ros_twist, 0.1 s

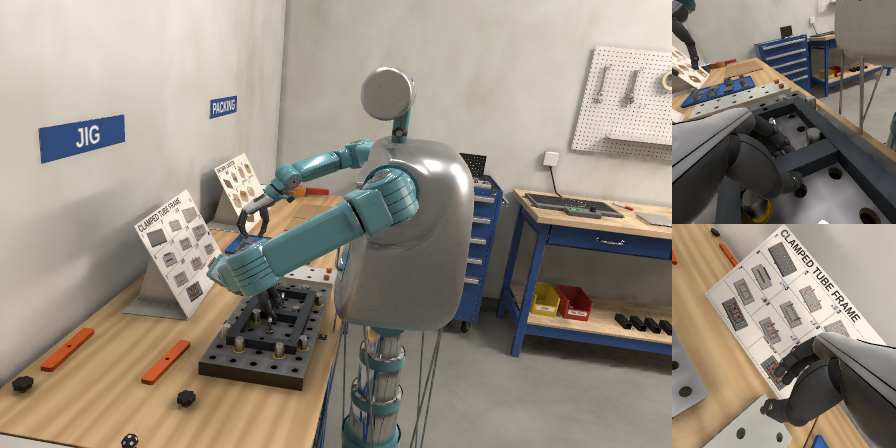R 462 -300 168, 0 0 -100, 94 35 0, 30, tips 15 24 124, 24 70 125, 7 70 125. L 308 0 56, -51 -4 -86, 1 100 -5, 20, tips 15 -29 124, 24 -64 125, 6 -64 125. Base. Camera 47 1239 733, 9 -95 -30, -99 -12 10

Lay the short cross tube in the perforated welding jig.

right_twist: {linear: {x: 0.000, y: 0.000, z: 0.000}, angular: {x: 0.00, y: 0.00, z: 0.00}}
right_gripper: {position: 0.030}
right_thumb: {thumb_x: 0.000, thumb_y: 0.000, thumb_z: 0.000}
right_index: {index_x: 0.000, index_y: 0.000, index_z: 0.000}
right_middle: {middle_x: 0.000, middle_y: 0.000, middle_z: 0.000}
left_twist: {linear: {x: 0.000, y: 0.000, z: 0.000}, angular: {x: 0.00, y: 0.00, z: 0.00}}
left_gripper: {position: 0.023}
left_thumb: {thumb_x: -0.001, thumb_y: 0.043, thumb_z: 0.002}
left_index: {index_x: 0.002, index_y: -0.031, index_z: 0.004}
left_middle: {middle_x: 0.000, middle_y: -0.027, middle_z: 0.005}
cmd_vel: {linear: {x: 0.000, y: 0.000}, angular: {z: 0.00}}
